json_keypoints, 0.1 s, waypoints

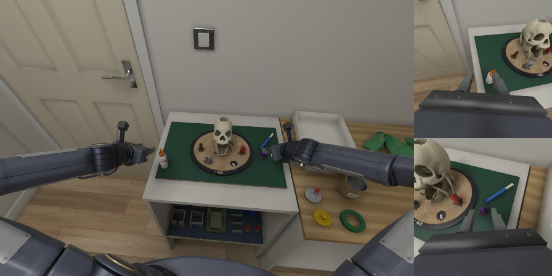R 601 -195 89, 61 29 -73, 43 -90 0, 38. L 503 286 157, 72 -18 -67, -24 -97 0, 44. Base. Head 6 48. Camera 51 8 746, 66 7 -74, 10 -99 0
{"right": {"points": [527.8, -229.6, 177.1, 589.0, -168.4, 89.1, 613.9, -220.8, 89.1]}, "left": {"points": [416.1, 306.6, 237.2, 495.4, 254.5, 157.0, 510.5, 316.6, 157.1]}, "base": [0.0, 0.0, 0.000], "head": [0.104, 0.838]}

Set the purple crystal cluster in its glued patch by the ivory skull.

{"right": {"points": [538.3, -222.8, 155.8, 602.6, -167.8, 67.8, 621.4, -207.6, 67.8]}, "left": {"points": [416.5, 305.6, 237.7, 495.8, 254.2, 157.0, 510.4, 316.6, 157.1]}, "base": [-0.1, 0.0, 0.000], "head": [0.098, 0.838]}
